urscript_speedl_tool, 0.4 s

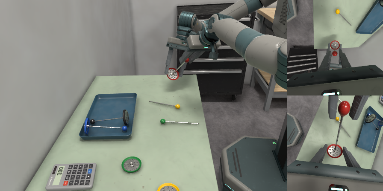R 113 509 1035, -29 91 -29, -93 -33 -13, 66. L 160 409 953, -34 72 60, -93 -17 -33, 33. Camera 609, -4 52 85, 100 7 0

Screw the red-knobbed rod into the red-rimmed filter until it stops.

speedl(in_tool([0.000, 0.000, 0.000, 0.00, 0.00, 0.00]), a=5) # right
rq_move(143) # right
speedl(in_tool([0.001, 0.000, 0.002, 0.01, -0.01, -2.07]), a=5) # left
rq_move(189) # left
